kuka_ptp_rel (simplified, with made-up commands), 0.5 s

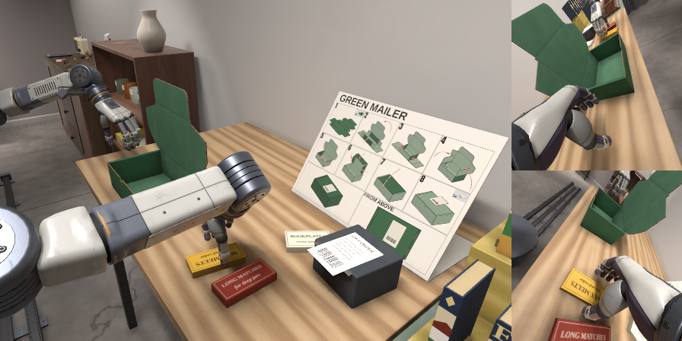R joints 26 56 -23 77 95 -81 -77, 504 -408 845, 0 0 -100, 25 97 0, 72, tips 15 4 125, 21 90 125, 4 91 125, -13 89 122, -27 90 109. L joints 33 39 -33 103 73 -73 -33, 519 146 889, 2 -7 -100, -36 93 -7, 70, tips 15 -4 125, 21 -89 126, 4 -90 125, -13 -90 122, -27 -89 109. Torso joints 713. Base. Camera 209 -900 1293, 56 70 -44, 78 -63 0

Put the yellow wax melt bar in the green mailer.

R: PTP_REL {A1 -0.55, A2 -1.45, A3 -0.51, A4 -2.23, A5 -0.81, A6 1.14, A7 -2.08}
R: GRIP(64.2)
R: SET_thumb({thumb_x 0.2, thumb_y 7.3, thumb_z -1.0})
R: SET_index({index_x -0.1, index_y -4.7, index_z 0.3})
R: SET_middle({middle_x 0.1, middle_y -5.0, middle_z 0.0})
R: SET_ring({ring_x 0.0, ring_y -1.5, ring_z 0.0})
R: SET_little({little_x -0.1, little_y -0.9, little_z 0.6})
L: GRIP(69.7)
